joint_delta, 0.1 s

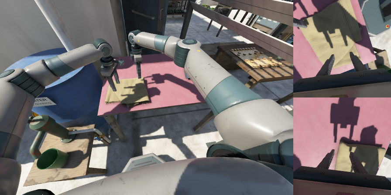R joints 88 9 -93 49 -85 91 -49, 751 -86 70, -12 0 -99, -99 2 12, 64. L joints 82 24 -81 91 83 -96 -44, 643 90 87, 0 0 -100, -94 33 0, 64. Torso joints 656. Base. Head -12 52. Camera 131 -15 574, 60 -13 -79, -21 -98 0

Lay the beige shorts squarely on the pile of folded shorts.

R500500500499500500500500 L506471504369507491478500 B500500500
